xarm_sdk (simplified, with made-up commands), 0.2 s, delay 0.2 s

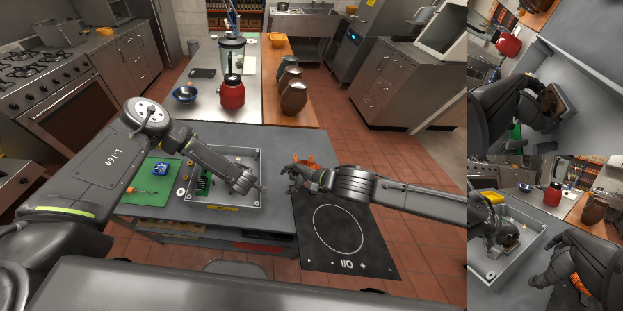R 401 -142 152, -6 43 -90, 99 15 0, 40, tips 13 3 105, 12 75 105, 6 36 62, -9 34 55, -18 33 50. L 456 16 32, 0 15 -99, -100 0 0, 55, tips 13 -6 105, 20 -74 105, 5 -74 105, -8 -34 49, -18 -34 44. Base. Head 6 52. Camera 129 6 619, 62 6 -78, 10 -99 0
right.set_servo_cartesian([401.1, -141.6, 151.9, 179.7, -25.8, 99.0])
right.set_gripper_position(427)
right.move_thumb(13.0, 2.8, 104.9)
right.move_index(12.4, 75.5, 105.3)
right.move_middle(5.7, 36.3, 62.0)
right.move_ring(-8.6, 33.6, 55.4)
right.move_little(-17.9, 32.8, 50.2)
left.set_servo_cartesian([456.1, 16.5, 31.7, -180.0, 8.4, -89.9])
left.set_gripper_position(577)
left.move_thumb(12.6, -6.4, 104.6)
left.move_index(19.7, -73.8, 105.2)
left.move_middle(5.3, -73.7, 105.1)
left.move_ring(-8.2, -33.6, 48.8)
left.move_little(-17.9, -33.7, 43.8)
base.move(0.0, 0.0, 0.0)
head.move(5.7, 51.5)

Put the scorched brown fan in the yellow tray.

right.set_servo_cartesian([401.1, -141.7, 152.0, 179.7, -25.8, 99.0])
right.set_gripper_position(423)
right.move_thumb(12.9, 2.9, 104.9)
right.move_index(12.5, 75.6, 105.3)
right.move_ring(-8.8, 33.8, 54.9)
right.move_little(-17.6, 32.8, 50.3)
left.set_servo_cartesian([457.0, 15.5, 73.3, -180.0, 8.4, -89.9])
left.set_gripper_position(421)
left.move_thumb(13.5, -29.1, 101.5)
left.move_index(19.6, -65.0, 104.8)
left.move_middle(5.1, -61.9, 103.3)
left.move_ring(-8.2, -34.7, 48.0)
left.move_little(-17.6, -33.8, 43.6)
base.move(0.0, 0.1, 0.0)
